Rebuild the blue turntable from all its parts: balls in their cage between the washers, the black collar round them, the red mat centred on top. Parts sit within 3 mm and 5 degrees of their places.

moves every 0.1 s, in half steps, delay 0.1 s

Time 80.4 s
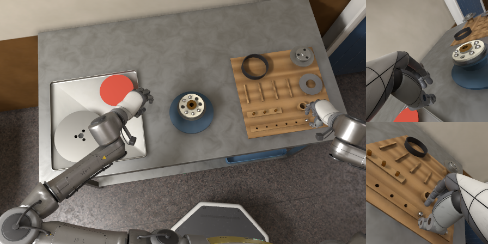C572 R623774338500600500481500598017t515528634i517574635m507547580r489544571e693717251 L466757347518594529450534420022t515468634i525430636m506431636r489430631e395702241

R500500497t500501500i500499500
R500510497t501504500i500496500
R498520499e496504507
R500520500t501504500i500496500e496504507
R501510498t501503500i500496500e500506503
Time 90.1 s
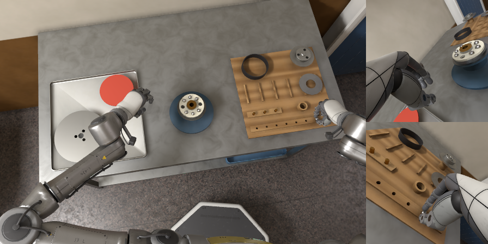C572 R632776339500600500480500598000t516538634i518558635m507547576r490543568e695715246 L466757347518594529450534420022t515468634i525430636m506431636r489430631e395702241

R477446499500502500500t500506498i500494498m500500497r500500497
R453434502t500502499i500497499m500500497r500500497
R424440505500502500500t499502500m500500497r500501497
R425460504t499498502i499502502m500500507r500500507e474496560
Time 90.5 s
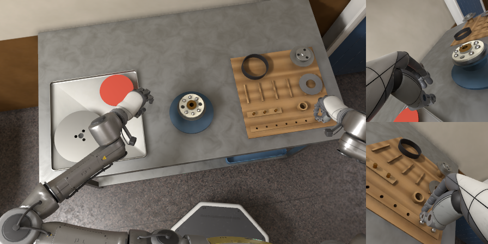C572 R623765340499600500482500598000t517540633i518554634m507547572r490544564e692713252 L466756347518594529450534420022t515468634i525430636m506431636r489430631e395702241

R456482502t500500502i500501502
R489494498t500502501
R501500496500500500500t501505500i500499500
R501498498t501506500
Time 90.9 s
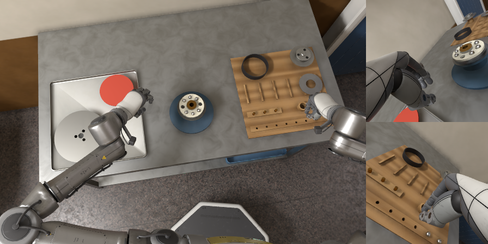C572 R618763340500600500482500598000t517541635i518556636m507547580r490543571e690712256 L466757347518594529450534420022t515468634i525430636m506431636r489430631e395702241

Rt500503499i500497499
Rt500506498i501493498m500500498r500500498
R508500497t500503498i501496499
R518504494t499495499i499508501m500500499r500500499
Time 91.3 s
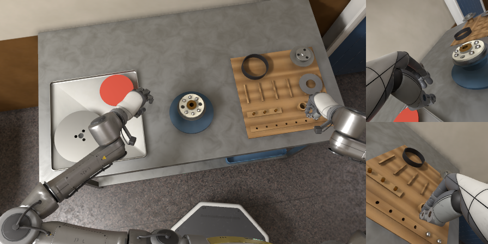C572 R618763340500600500482500598000t517542635i518554635m507547579r490543570e690712256 L466757347518594529450534420022t515468634i525430636m506431636r489430631e395702241

R528506495t498488500i499512500m500500501r500500501
R532508496t498487500i498518501m500500502
R537510497i498517500
R541512496i499510500
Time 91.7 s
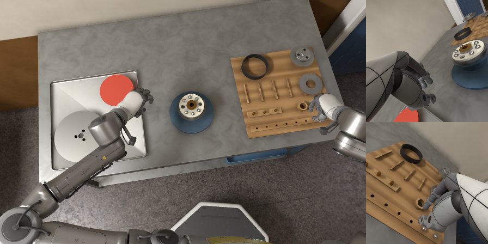C572 R624765340500600500482500598014t515529634i517571636m507547580r490543571e692712251 L466757347518594529450534420022t515468634i525430636m506431636r489430631e395702241

R538516496500498500500i500503499
R532522496t500499500
R524528497
R518526497
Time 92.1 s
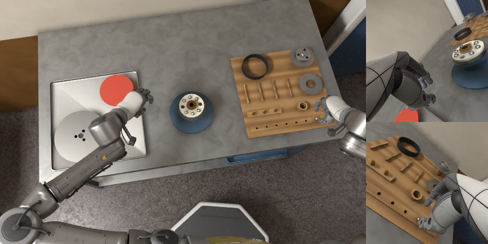C572 R631769340500600500481500598016t515528634i517573635m507547580r490543571e694712246 L466757347518594529450534420022t515468634i525430636m506431636r489430631e395702241

R511524496
R504520498
R500514497
hold
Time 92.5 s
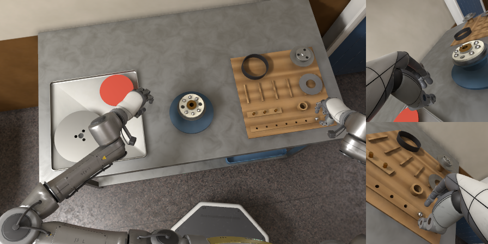C572 R633774339500600500481500598017t515528634i517573635m507547580r490543571e695714246 L466757347518594529450534420022t515468634i525430636m506431636r489430631e395702241

hold
hold
R501510498t500503500i499498500
R501520498t501505500i500495500
R501520498t501505500
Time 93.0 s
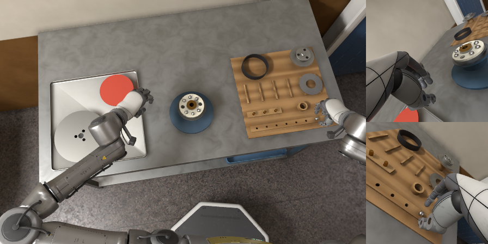C572 R633776339500600500481500598013t515530634i516572635m507547580r490543571e695715246 L466757347518594529450534420022t515468634i525430636m506431636r489430631e395702241

R501510498t501504500i501495500
Rt500504500i500495500
R498500499t501504500i500495500
Rt501504500i500495500
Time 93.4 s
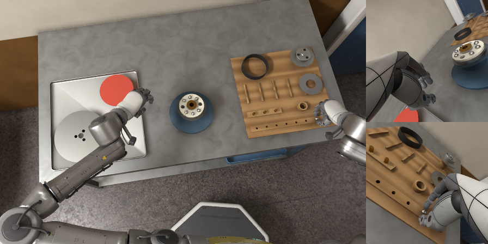C572 R633778339500600500481500598005t516535634i517565636m507547580r490543571e695716246 L466756347518594529450534420022t515468634i525430636m506431636r489430631e395702241

Rt501504500i501495500
Rt500499500i500498500
R501498498t500504498i500495498m500500499
Rt501507498i501493497m500500496r500500497
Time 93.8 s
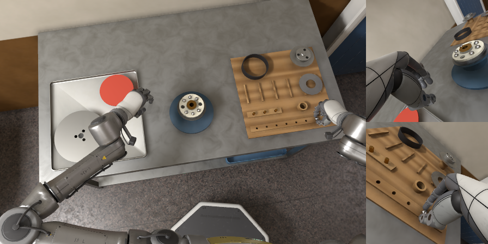C572 R633778339500600500481500598003t516536634i517563636m507547580r490543571e695716246 L466757347518594529450534420022t515468634i525430636m506431636r489430631e395702241

R501496498t501508498
R500482497t501508498m500500497r500500497
R494462498t501508498m500500497r500500497
R477444499t501507498m500500497r500500497
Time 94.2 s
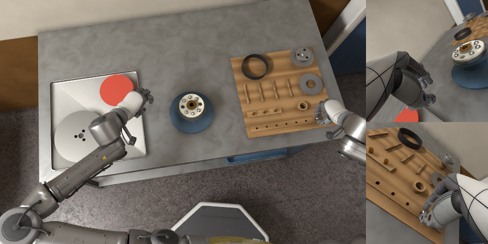C572 R632774339500600500481500598002t516537634i517563635m507547576r490544567e695715246 L466757347518594529450534420022t515468634i525430636m506431636r489430631e395702241

R453436502t501507498i501493498m500500497r500500497
R425442504500502500500t501507498m500500497r500501497e476486556
R403454505
R390468505500504500500t501507498m500500497r500501498
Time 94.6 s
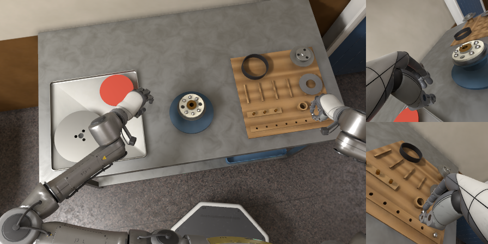C572 R618763340500600500482500598002t516537634i517563635m507548572r490544563e690712256 L466757347518594529450534420022t515468634i525430636m506431636r489430631e395703241

R387480505
R387486505500504500500t501507498r499501499
R386488507
R386488507501502498500
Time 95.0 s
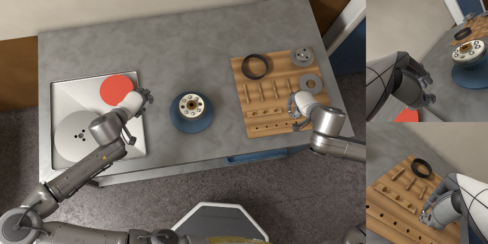C572 R594760342500600500485500599002t516537634i517563635m507548570r489545562e679715276 L466757347518594529450534420022t515468634i525430636m506431636r489430631e395703241

R386490507500504500500e414504593
R387490505e412494583
R387488505502504501500
R387490505
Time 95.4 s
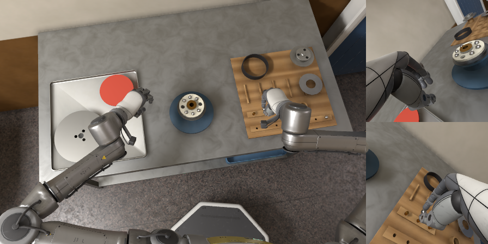C572 R570758344500600500487500599002t516537634i517563635m507548570r489545562e660715293 L466757347518594529450534420022t515468634i525430636m506431636r489430631e395702241

R387488505502504501500
R387488505
R387488505500504500500
R387490505e385484541
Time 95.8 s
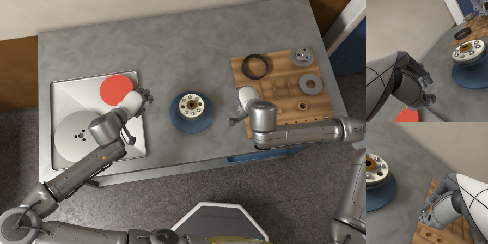C572 R549756345500600500489500599002t516537634i517563635m507548570r489545562e643714303 L466757347518594529450534420022t515468634i525430636m506431636r489430631e395702241

R387488505503504500500
R390486505
R390488505502502501500
R388490506502502501500
